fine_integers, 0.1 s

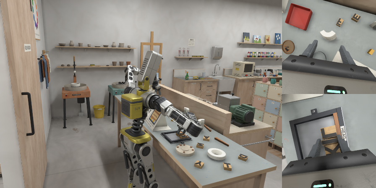R 321 -185 47, 11 46 -88, 97 -23 0, 49. L 532 415 255, 48 19 -86, -5 -97 -25, 70. Base. Camera -835 -1272 745, 54 81 -23, 83 -55 2
32113,-18491,4743,-21782,-17282,-5481,4939,53243,41508,25460,-28193,1672,-7078,7040,0,0,0

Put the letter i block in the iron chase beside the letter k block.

32349,-18549,4066,-21796,-17284,-5489,3954,53234,41522,25440,-28192,1671,-7080,7040,-4,2,0
